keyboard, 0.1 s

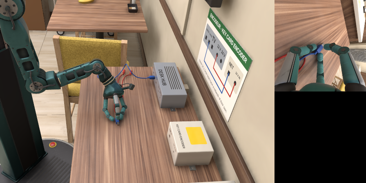R -34 832 853, 20 62 -76, -76 -39 -52, 25, tips 0 -21 153, 18 10 152, -18 10 153. Base. Camera 855, 4 62 78, 100 -7 0

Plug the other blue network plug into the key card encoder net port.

> f1
